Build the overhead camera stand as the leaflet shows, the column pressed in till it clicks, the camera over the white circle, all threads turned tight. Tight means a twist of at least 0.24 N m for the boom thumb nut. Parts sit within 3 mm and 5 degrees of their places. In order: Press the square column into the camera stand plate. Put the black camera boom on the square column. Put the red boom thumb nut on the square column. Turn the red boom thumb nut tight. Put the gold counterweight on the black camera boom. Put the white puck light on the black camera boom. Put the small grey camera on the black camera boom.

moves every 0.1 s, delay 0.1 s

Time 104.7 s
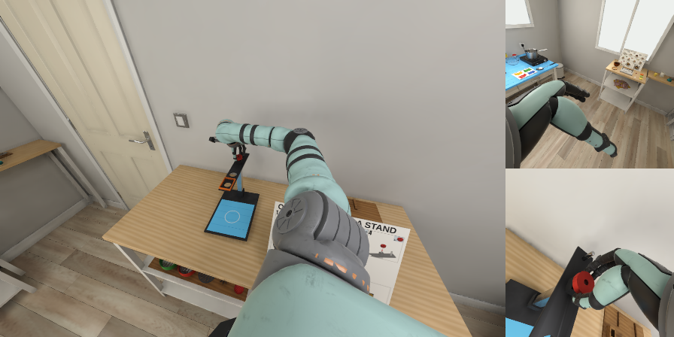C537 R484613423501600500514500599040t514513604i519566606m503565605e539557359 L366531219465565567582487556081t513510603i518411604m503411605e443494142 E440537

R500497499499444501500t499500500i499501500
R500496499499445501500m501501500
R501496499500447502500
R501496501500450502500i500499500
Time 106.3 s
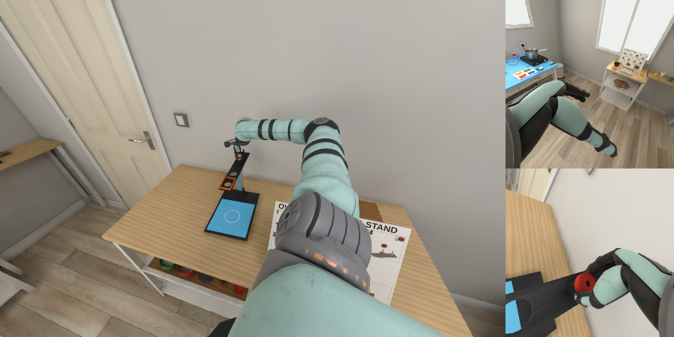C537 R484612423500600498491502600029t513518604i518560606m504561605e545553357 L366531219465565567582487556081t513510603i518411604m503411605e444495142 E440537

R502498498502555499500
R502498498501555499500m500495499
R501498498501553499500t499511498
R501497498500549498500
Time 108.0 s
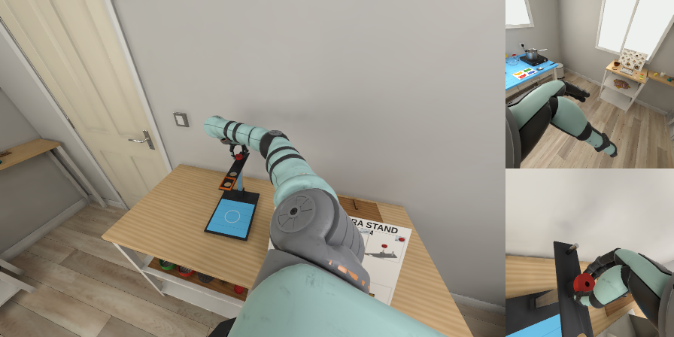C537 R484612423500600500586500550030t514517605i518560606m504561606e520562360 L367531219465565567582487556081t513510603i518411604m503411605e444495141 E440537

R501498498500456500500t499498500i500501500m500502500
R501498499500449500500t500497500i500502500m500503500
R501498499500446501500t500496500i500504500m500505500
R500498498499445501500t499497500
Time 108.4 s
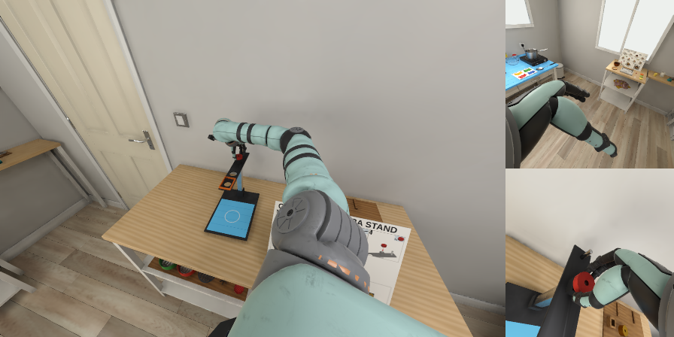C537 R484612423501600500535500594036t514515605i518563606m504563606e539557359 L367531219465565567582487556081t513510603i518411604m503411605e444495142 E440537

R500497498499445501500m500502500
R500497499499445501500
R501497500500447501500i499500499m500499499
R501497501500451502500
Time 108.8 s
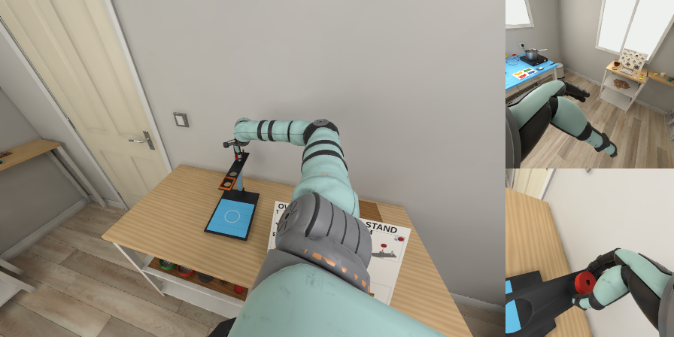C537 R483612423502600499445502583041t513513605i518566606m504566606e549552356 L366531219465565567582487556081t513510603i518411604m503411605e443495142 E440537

R501497501500455502500
R500497500500460502500t500502500i500499500m500498500
R500498499500474501500t500505500i500495500m500495500
R500499499t500505500
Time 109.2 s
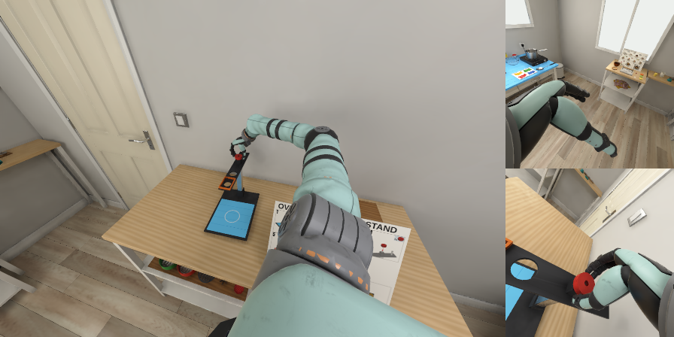C537 R483612423500600500410501543039t513513605i517565605m504564605e546561356 L366531219465565567582487556081t513510603i518411604m503411605e443495142 E440537

R500498499500510500500t500505500i500496500m500495500
R500497498500528500500t499500500i500496500m500495500
R501498497500540500500i500501500m500495500
R501498497500546499500t501504499i500499500m500499500
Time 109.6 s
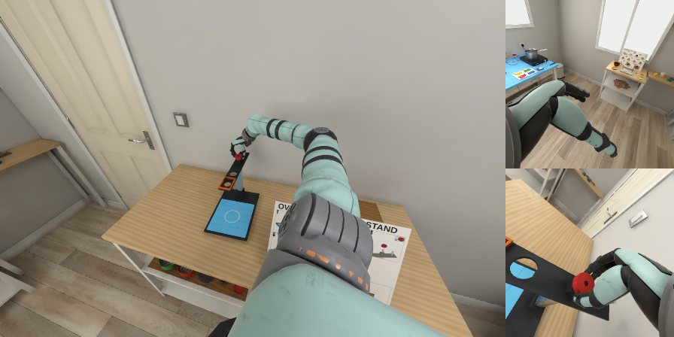C537 R483612423501600499429501570032t512516605i518561605m504560606e549554355 L366531219465565567582487556081t513510603i518411604m503411605e443495142 E440537

R500499498500550500500t501509498i500496499m500498498
R500498499501554500500t501513498i500492499m500495498
R501497499501555499500t501511498m500494498
R501497499501555499500m500493498
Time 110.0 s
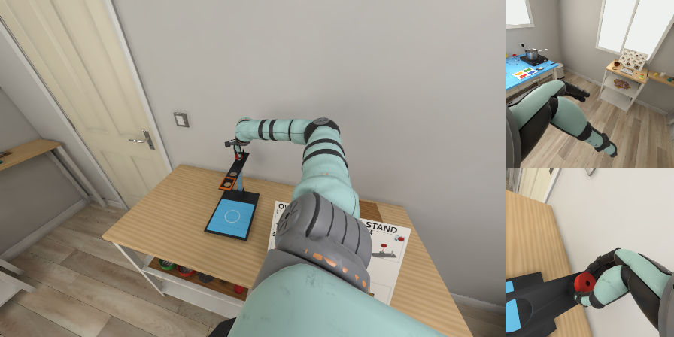C537 R483612423500600498490502599030t513519604i518561605m504561605e544554357 L366531219465565567582487556081t513510603i518411604m503411605e444495142 E440537

R501498499501555499500i499492498
R501498499501555499500
R501497498501551498500i499493499
R501497497500544498500t500511498i500494499m500495499
